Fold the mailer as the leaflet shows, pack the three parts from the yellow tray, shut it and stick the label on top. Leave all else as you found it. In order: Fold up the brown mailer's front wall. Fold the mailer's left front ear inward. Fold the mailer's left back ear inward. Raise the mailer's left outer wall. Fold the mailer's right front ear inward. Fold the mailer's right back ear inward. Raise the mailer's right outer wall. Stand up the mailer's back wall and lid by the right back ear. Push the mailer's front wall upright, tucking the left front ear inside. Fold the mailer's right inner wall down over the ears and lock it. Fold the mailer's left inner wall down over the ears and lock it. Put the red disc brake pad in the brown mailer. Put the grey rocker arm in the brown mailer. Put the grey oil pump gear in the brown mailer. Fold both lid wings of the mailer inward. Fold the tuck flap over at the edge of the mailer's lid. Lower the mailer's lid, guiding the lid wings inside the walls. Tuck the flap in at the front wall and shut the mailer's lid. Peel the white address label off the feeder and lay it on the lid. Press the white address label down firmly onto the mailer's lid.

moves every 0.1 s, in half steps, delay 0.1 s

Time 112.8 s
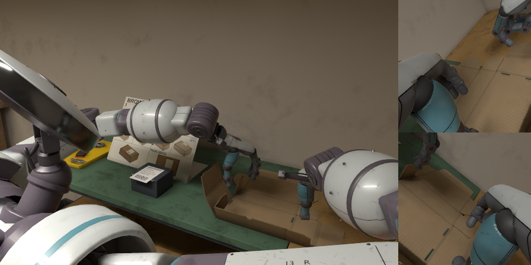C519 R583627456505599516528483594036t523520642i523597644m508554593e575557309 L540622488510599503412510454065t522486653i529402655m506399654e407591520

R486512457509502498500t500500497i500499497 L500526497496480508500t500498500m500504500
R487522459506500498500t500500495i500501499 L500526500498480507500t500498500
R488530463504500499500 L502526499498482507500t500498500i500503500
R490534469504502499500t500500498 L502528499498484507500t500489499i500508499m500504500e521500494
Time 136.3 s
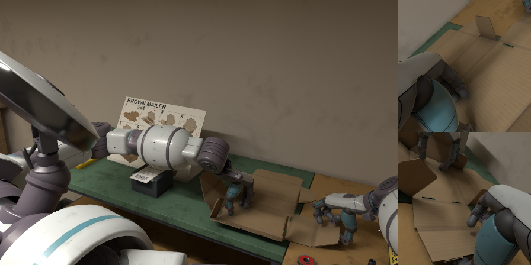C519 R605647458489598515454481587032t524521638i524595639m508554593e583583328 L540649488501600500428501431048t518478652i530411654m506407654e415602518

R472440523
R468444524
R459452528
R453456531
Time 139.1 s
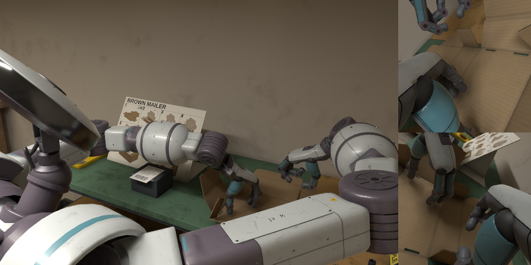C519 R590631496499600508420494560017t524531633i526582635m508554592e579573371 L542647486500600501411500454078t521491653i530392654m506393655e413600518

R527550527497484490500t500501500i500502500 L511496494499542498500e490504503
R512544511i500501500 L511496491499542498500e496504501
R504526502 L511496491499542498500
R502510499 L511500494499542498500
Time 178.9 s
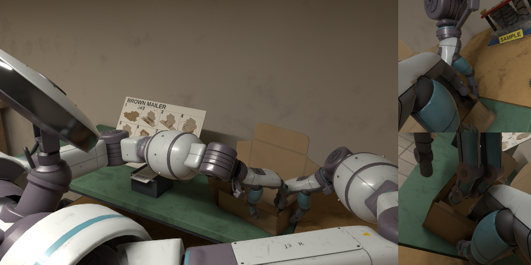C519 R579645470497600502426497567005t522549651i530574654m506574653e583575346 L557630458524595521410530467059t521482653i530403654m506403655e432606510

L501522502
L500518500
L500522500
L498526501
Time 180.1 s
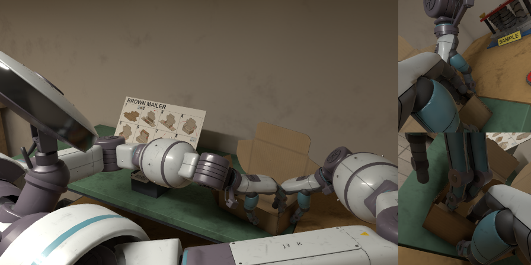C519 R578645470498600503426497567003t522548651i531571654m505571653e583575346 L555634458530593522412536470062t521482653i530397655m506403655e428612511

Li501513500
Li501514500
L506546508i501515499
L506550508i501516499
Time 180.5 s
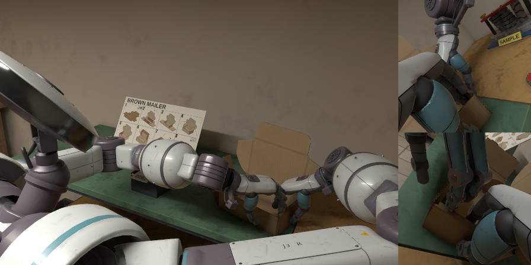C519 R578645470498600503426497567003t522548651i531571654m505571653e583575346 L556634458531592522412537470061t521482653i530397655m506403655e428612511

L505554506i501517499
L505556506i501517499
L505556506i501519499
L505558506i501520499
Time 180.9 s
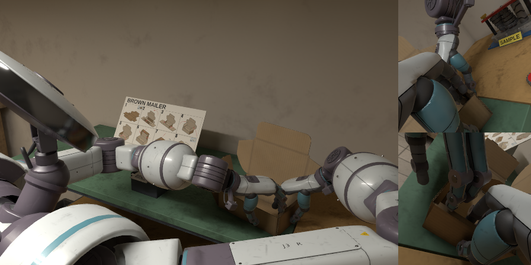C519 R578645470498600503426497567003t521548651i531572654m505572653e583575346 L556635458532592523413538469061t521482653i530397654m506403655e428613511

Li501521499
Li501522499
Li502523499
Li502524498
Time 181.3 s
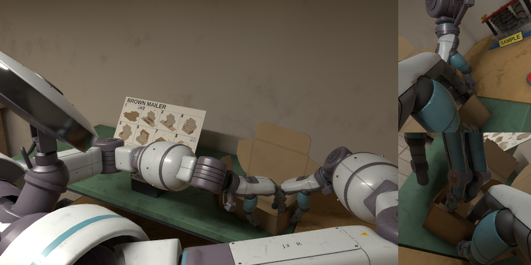C519 R578645470498600503426497567003t521548651i531572654m505572653e583575346 L555635458533592523413539469062t521482653i529397655m506403655e427614511

Li501525498
Li501526497
R503506503 L507560505i501527497
R503510503 Li501527497
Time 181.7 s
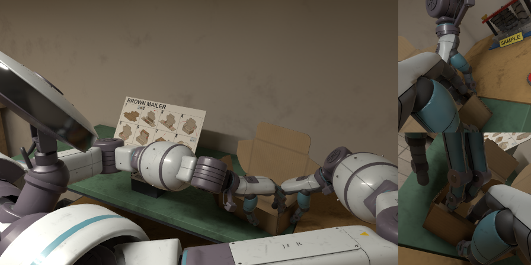C519 R578645470498600503426497567003t521548651i531572654m505572653e583575346 L555635458533592523413539469061t521482653i530398655m506403655e427614511

R503514503 Li501528497
Li501529496
Li501530496
Li501531496
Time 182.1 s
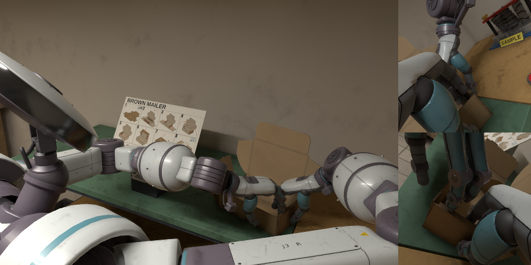C519 R578645470498600503426497567003t521548651i531571654m505571653e583575346 L556635458533591523413539469061t521482653i530398655m506403655e427614511

Li501531495
Li501532495
Rt506523491i498482492m501490494 Li501533495
Li501533494
L505564503i501534494
L504568505
Li501535494
Li501536493
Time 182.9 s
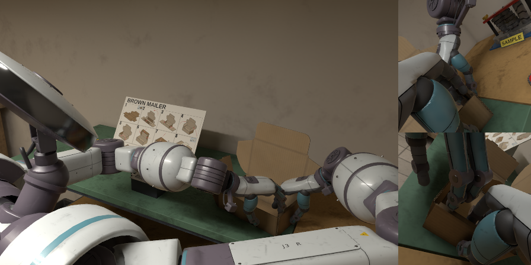C519 R578645470498600503426497567003t521548651i529571653m505571652e583575346 L556635458534591523414540469061t521482653i530399655m506403655e427614511

R504512502
Li500537493
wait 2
L505570503
L504574502i500537492
hold
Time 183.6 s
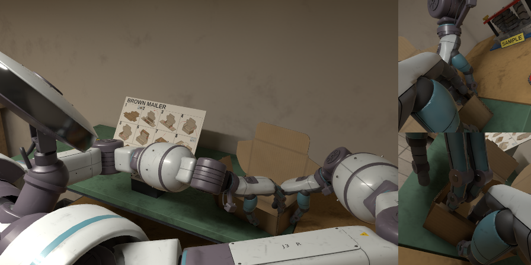C519 R578645470498600503426497567003t521548651i529571653m505571652e583575346 L556635458534591523414540469060t521482653i530399655m506403655e427615511

L504574505
hold
Li501538492
hold
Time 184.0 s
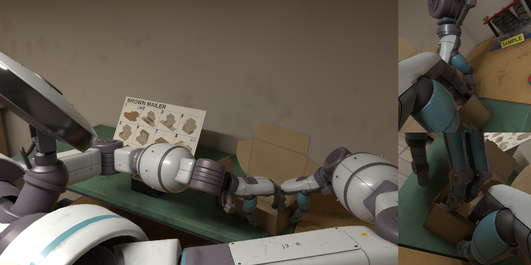C519 R578645470498600503426497567003t521548651i529571653m505571652e583575346 L556635458535591523414541469061t521482653i529399655m506403655e427615511

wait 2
Lt500503500i501535493m500497500
hold
L507558505
L509534505i501536493
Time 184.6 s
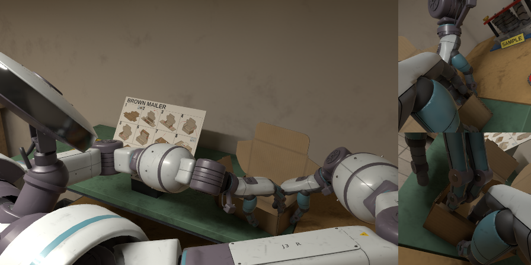C519 R578645470498600503426497567003t521548651i529571653m505571652e583575346 L556635458535591523414541469064t521484653i530398655m506400655e426615511

L508514509t500503500i501533494m500496500e519470498
R504512502 L497502515495504522500t500507500i501526496m500493500e504464505
L477494529494510518500i500521496e471470518
L456490554496516514500i499514497m500494500e433480531
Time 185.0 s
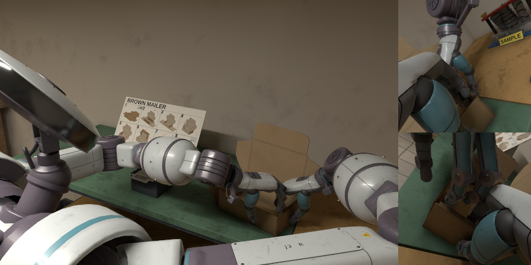C519 R578645470497600502426496567003t522548651i529572653m505571652e583575346 L556633460529594521411534470062t521489653i532416653m506396655e428611512

L439478577493520508500i499482503e396480540
L425472592491524505500i499472504e369480542
L416470596490528503500i498475502e352480537
L412468602491530502500m500501500e352478527
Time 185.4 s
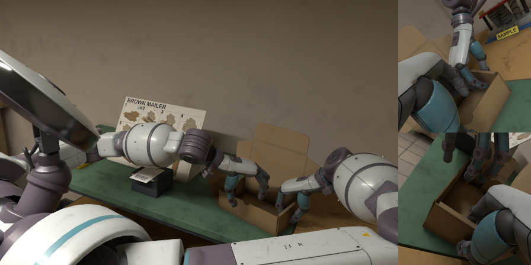C519 R578645470497600502426496567003t522548651i529571653m505571652e583575346 L544630473527595514406529481072t521491653i531406655m506392655e408608519

L412466604491530502500e362478517
L412466604491528502500i500498500e368480509
L412468604490528500500
L412468604490530500500
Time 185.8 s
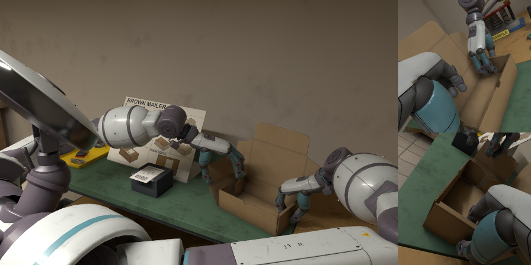C519 R578645470497600503426496567003t522548651i529571653m505571652e583575346 L523622496528596502404528502078t521492653i530393655m506393655e379603523

L415470602491530502500
Rt505523491m501491496 L419470597491528502500
L434480590491524502500e462502495
L454496580493520501500
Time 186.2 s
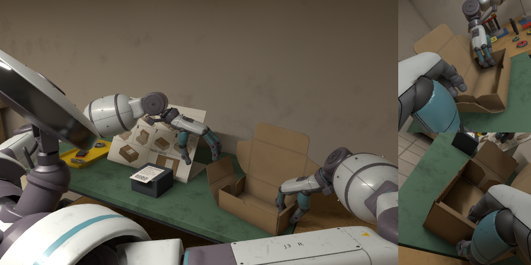C519 R578645470497600503426496567003t522548651i529571653m506571652e583575346 L505615516527596491406528520078t521492653i530393655m506393655e361604522

L487520570496516501500
L517546563
L537562549500504503500
L541564531500502503500
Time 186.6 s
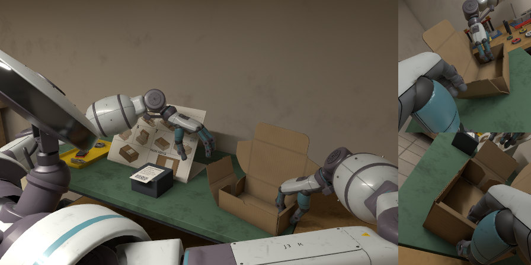C519 R578645470497600503426496567003t522548651i529571653m506571652e583575346 L504621529526596486409529528078t521492653i530393655m506393655e362607521

L538556508e531518500
L531548488e520516499
L523532481e510510500
hold
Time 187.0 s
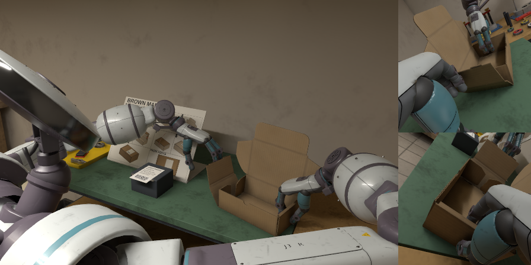C519 R578645470497600503426496567003t522548651i529571653m506571652e583575346 L511631530525596485409528529078t521492653i530393655m506393655e370612522

hold
hold
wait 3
L504504502
L504506502
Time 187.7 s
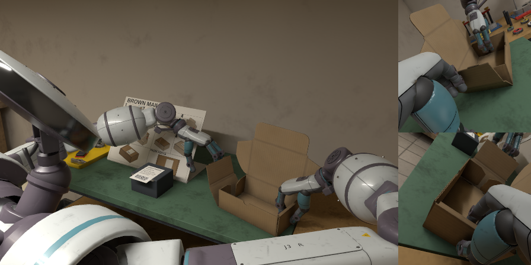C519 R578645470497600503426496567003t522548651i529571653m506571652e583575346 L511632529525596486408528529078t521492653i530393655m506393655e370613522

hold
hold
hold
Rt504523491i500481492 L489484512501500492500
L477470519501500486500
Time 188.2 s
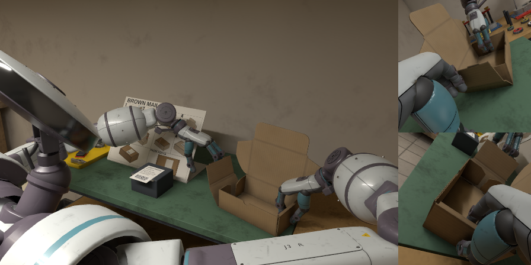C519 R578645470497600503426496567003t522548651i529571653m506571652e583575346 L512632529525596486408528529078t521492653i530393655m506393655e370613521

L477474516503500485500
L494492502503500487500
L511512491
L520524484
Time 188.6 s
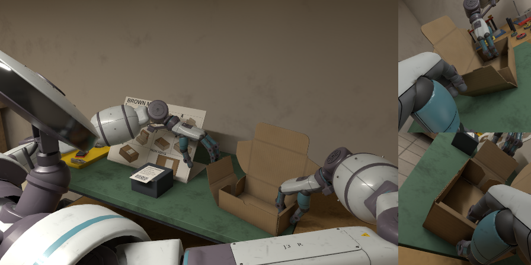C519 R578645470497600503426496567003t522548651i530571653m506571652e583575346 L508627532535593488412537530078t521492653i530393655m506393655e364615521

L516520487
L507508497
hold
hold
L525488477499502498500t500497500i500503500m500503500e515490503
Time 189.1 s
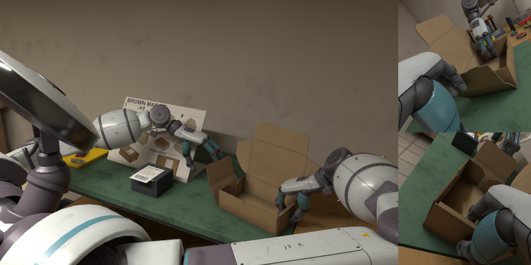C519 R578645470497600503426496567003t522548651i530571653m506571652e583575346 L511630529535593488412537530078t521492653i530393655m506393655e365616520

L549474453t501492500i500505500
L562470443t501480499i500512499m500507499
L560480447t501477498i500514499m500508499
L559488449500506500500t501478497i500515499m500510499e557492503
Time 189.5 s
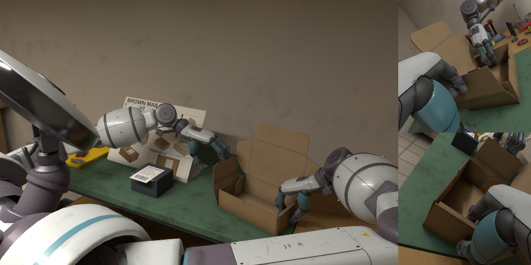C519 R579645470497600503426496567003t522548651i530571653m506571652e583575346 L519626521536593487412538530064t522482653i530400655m506397654e372614521

L559498452500510500500t499510501i500495501m500501501e558492502
L557510456500512500500i500491501m500497501
L553520460500514500500i500490500
L540528470501516502500i500494500
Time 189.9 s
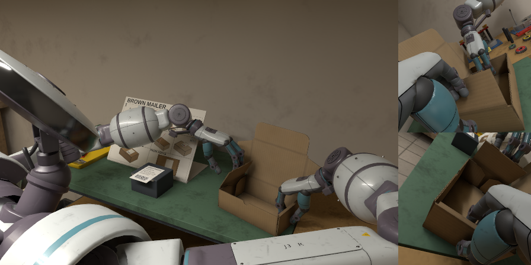C519 R579645470497600503426496567003t522548651i530571653m506571652e583575346 L531625511534593485414537535054t521478653i530405655m506402655e384613522

L531530480503516503500i501494500
L522534490503514507500
Rm501492497 L519536492506514511500
L516532495508512514500i500499500
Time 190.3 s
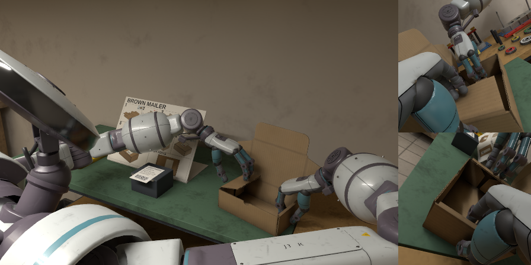C519 R578645470497600503426496567003t522548651i530571653m506571652e583575346 L538631506530594483418535545063t521483654i530399654m506401654e394616520

L514528499511512517500t500498500i500501500m500502500
L513524500511512517500t500497500i499505500
L510524500511510517500t500496500m500504500e537468498
L507520502511510517500t500496499i500505500m500499500e534468498
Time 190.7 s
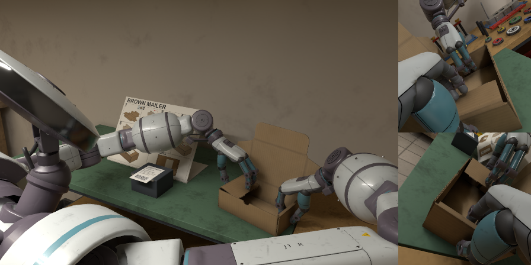C519 R579645470497600503426496567003t522548651i530571653m506571652e583575346 L540636505519597487420523555061t521482654i530400654m506402654e403614519

L505516503513508516500t500496499i500505500m500499500
L505518503511508514500t500496500i500505500
L502518506510508512500i500505500
L501516504507508512500t500497500i500499500
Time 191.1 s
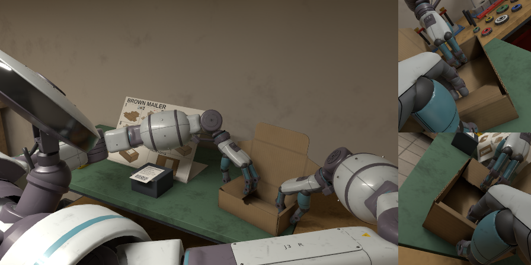C519 R579645470497600503426496567003t522548651i530571653m506571652e583575346 L540640506508600494422510562053t521477653i530406655m506402654e409608519

L499516506508506509500t500496500i500498500
L501514507505506506500i500498500
L498514507504506505500t500497500
L498514507t500497500
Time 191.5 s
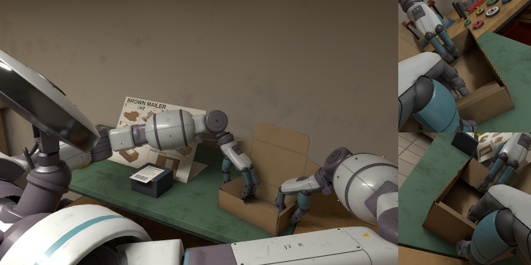C519 R579645470497600503426496567003t522548651i530571653m506571652e583575346 L540643507501600499425502566049t521473653i530405655m506402654e413607518

L498514507t500497500
L496512508t500497500
L495510507t500496500
L497508505
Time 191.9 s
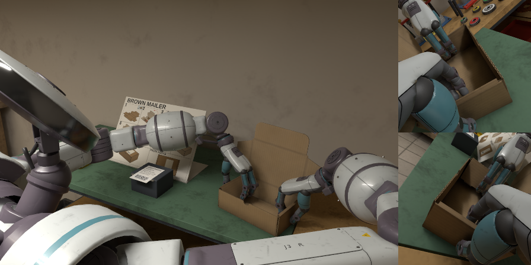C519 R579645470497600503426496567003t522548651i530571653m506571652e583575346 L539645508500600500426500567046t522469653i530405655m506402654e413607518

L498508504t500496500
L499506506t500494500
Lt500498500
Lt499498500
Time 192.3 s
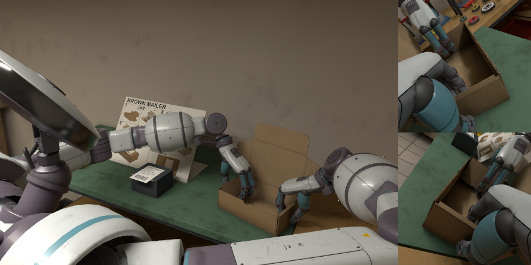C519 R579645470497600503426496567003t522548651i530571653m506571652e583575346 L538646509500600500426500567041t522464653i530405655m506402654e412608518

Lt499498500
hold
Lt500498500
Lt500499499i500502500m500501500
L501504502t501497499i500504500m500502500
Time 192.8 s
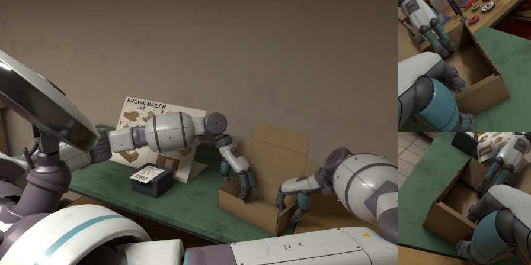C519 R579645470497600503426496567003t522548651i530571653m506571652e583575346 L538646509500600500426500567037t521461653i530405655m506402654e412608518

hold
hold
Lt500497499i500503499m500501500
L501500502t500496499i500504499m500501500
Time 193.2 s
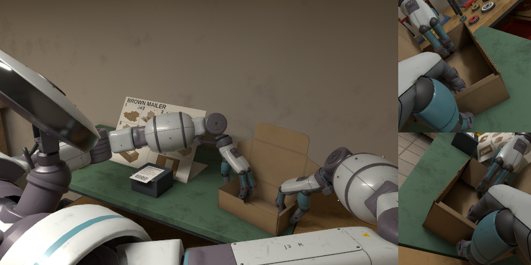C519 R579645470497600503426496567003t522548651i530571653m506571652e583575346 L538646509500600500426500567034t522459652i530407655m506404654e412608518

L501496502496498495500t500496499m500502500
L501492502492494491500t500495499i500504500
L501490502491494489500t501494499i500505500
L504490502491494489500t501492498m500502500
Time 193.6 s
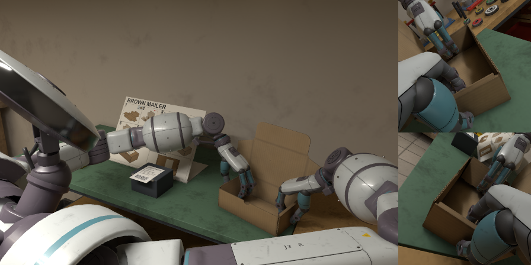C519 R579645470497600503426496567003t522548652i530571653m506571652e583575346 L538645509504600497424505565030t522458652i530409654m506406654e410609518

L504492499491494492500t501491497i500506499m500503499
L504492499491494492500t501489497
L504494499t501488497i500505499m500502500
Lt501487496m500502500e496496501
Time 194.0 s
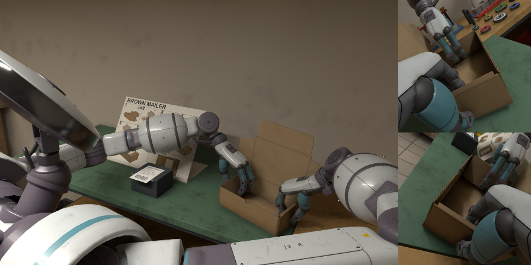C519 R579645470497600503426496567003t523547652i530571653m506571652e583575346 L538643509511599491422514561026t522457652i530413654m506409653e407612519

Lt501486496i500505499m500502500
Lt501485495i500506499m500502499
Lt502485495m500502500
Lt502484495i500506499m500502500
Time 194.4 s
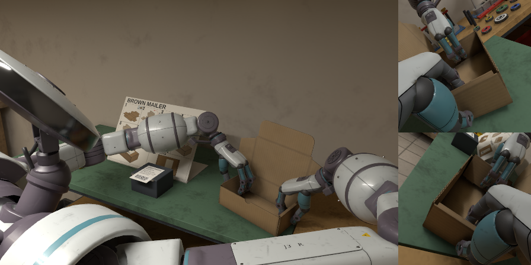C519 R579645470497600503426496567003t523547652i530571653m506571652e583575346 L538643509511599491422514561023t521456652i530414654m506410653e406612519

Lt502483495i500507499m500502500
Lt502482494m500503499
Lt502481493i499507498
Lt502480493i499508498
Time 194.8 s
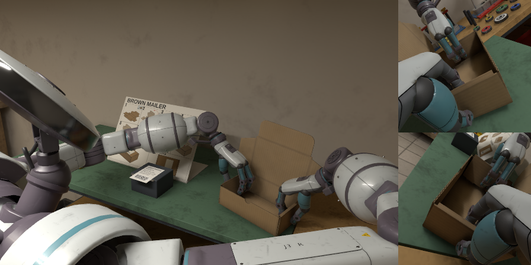C519 R579645470497600503426496567003t523547652i530571653m506571652e583575346 L538643509511599491422514561021t521455652i530415654m506412653e406612519

L504506499501502502500
L501510502504504505500t503479492i500509498m500503499
L498512504505506506500
L497510505505506506500t503479492i500511497m500505499
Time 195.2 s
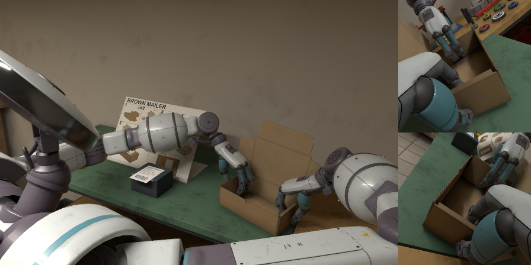C519 R579645470497600503426496567003t523547652i530571653m506571652e583575346 L538643510509599492423512562019t522453651i529416654m506412653e407611519

L497510505505506506500t502480492i500512497
L495510507505504506500t502481492i500513496m500505499
L493510508505504506500t501482493i500514497m500505499
L493510508505504506500t501483493i500514496m500505499
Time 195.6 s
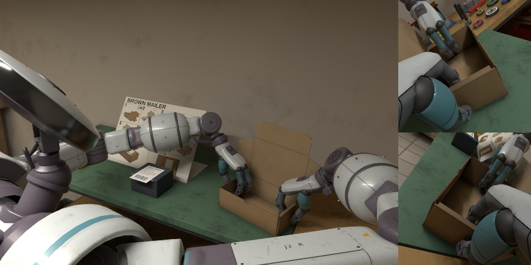C519 R579645470497600503426496567003t523547652i530571653m506571652e583575346 L536645511505600496425506566010t523446649i530417653m506415652e408610519

Lt501484493i500515496m500506499
Lt501484493i500517495m500507498
Lt501483492i500517495
Lt501482492i500518495m501507498
